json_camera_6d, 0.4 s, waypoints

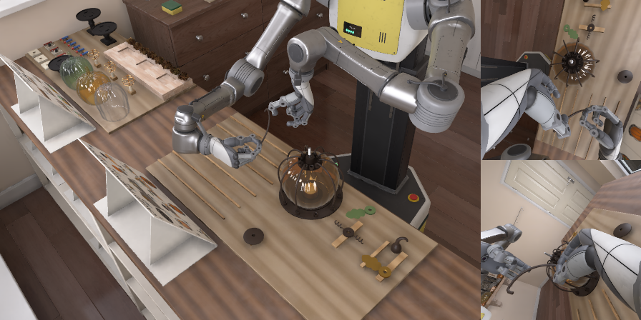R 58 -47 1391, 95 -26 15, 30 74 -61, 0, tips 18 43 123, 19 57 124, 7 48 68, -11 47 60. L 116 -116 1357, -65 53 55, -76 -45 -47, 26, tips 15 -22 122, 17 -80 124, 7 -47 80, -11 -44 72. Base. Camera 1903, -10 -72 -69
{"right": {"position": [0.058, -0.047, 1.391], "rotation": [-0.050, -0.623, -0.781, 0.297, 0.737, -0.607], "gripper": 0.000, "thumb": [0.018, 0.043, 0.123], "index": [0.019, 0.057, 0.124], "middle": [0.007, 0.048, 0.068], "ring": [-0.011, 0.047, 0.060]}, "left": {"position": [0.116, -0.116, 1.357], "rotation": [-0.002, 0.720, -0.694, -0.762, -0.451, -0.466], "gripper": 0.026, "thumb": [0.015, -0.022, 0.122], "index": [0.017, -0.080, 0.124], "middle": [0.007, -0.047, 0.080], "ring": [-0.011, -0.044, 0.072]}, "base": [0.000, 0.000, 0.000]}

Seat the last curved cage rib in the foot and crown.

{"right": {"position": [0.058, -0.047, 1.390], "rotation": [-0.031, -0.651, -0.758, 0.228, 0.734, -0.640], "gripper": 0.000, "thumb": [0.018, 0.054, 0.118], "index": [0.021, 0.047, 0.119], "middle": [0.007, 0.048, 0.068], "ring": [-0.011, 0.046, 0.060]}, "left": {"position": [0.107, -0.114, 1.361], "rotation": [0.065, 0.742, -0.667, -0.773, -0.386, -0.504], "gripper": 0.010, "thumb": [0.016, -0.033, 0.122], "index": [0.018, -0.068, 0.124], "middle": [0.007, -0.047, 0.080], "ring": [-0.011, -0.044, 0.072]}, "base": [0.000, 0.000, 0.000]}
